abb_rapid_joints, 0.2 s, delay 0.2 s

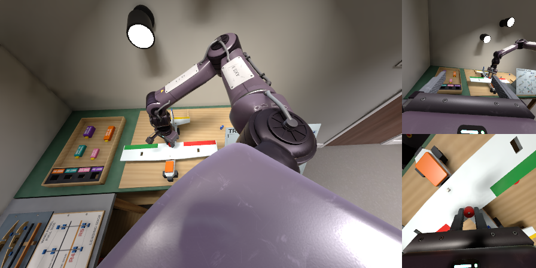R joints 95 48 -125 100 -58 -2 -134, 453 -257 99, 0 0 -100, 100 8 0, 24. L joints -33 67 45 93 -60 61 -136, 449 398 402, 48 -88 -7, -87 -48 11, 110. Torso joints 825. Base. Head -53 55. Camera 98 -56 725, 34 -46 -82, -80 -60 0
T_ROB_R: MoveAbsJ [95.0,48.0,-125.0,99.8,-58.4,-2.2,-134.1], vmax, fine, tool0;
T_ROB_R: g_MoveTo 23.7;
T_ROB_L: MoveAbsJ [-32.8,66.7,44.7,93.2,-59.9,60.7,-135.8], vmax, fine, tool0;
T_ROB_L: g_MoveTo 110.0;
Set_torso [825.0];
Set_base [0.0,0.0,0.0];
Set_head [-53.3,54.9];

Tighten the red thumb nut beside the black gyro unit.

T_ROB_R: MoveAbsJ [90.1,49.9,-118.0,99.1,-62.0,-4.7,-97.4], vmax, fine, tool0;
T_ROB_R: g_MoveTo 10.5;
Set_base [-0.1,-0.1,0.0];
